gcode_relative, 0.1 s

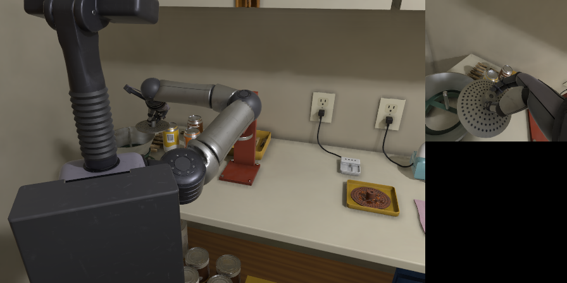R 563 -159 205, 30 31 -90, 71 -70 0, 19, tips 13 24 104, 20 55 105, 6 54 105, -9 36 47. Base. Camera -572 -48 671, 86 -25 -44, -28 -96 -2

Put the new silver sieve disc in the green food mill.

G91 G1 X8.2 Y14.2 Z1.2 A-0.2 B-0.1 C1.4 S3.6
